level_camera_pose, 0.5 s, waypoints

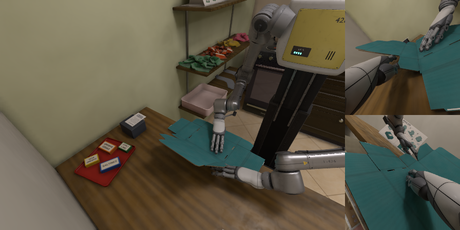R 225 771 648, -6 97 -22, -27 -23 -94, 36, tips 32 109 95, 29 155 104, 4 169 107, -20 157 104. L 228 734 392, -34 93 15, 84 38 -39, 39, tips 30 -104 101, 28 -154 106, 5 -166 110, -19 -156 105. Base. Camera 1599, -4 63 77, 100 7 0
R556693412494597478473477406036t500500500i500500500m500500500r500500500 L557684348466593515584538461039t500500500i500500500m500500500r500500500 B500500500

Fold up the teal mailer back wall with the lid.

R556695413495598483473483405043t497487514m500489511r501495506 L570675364468593520578538450042i503495493
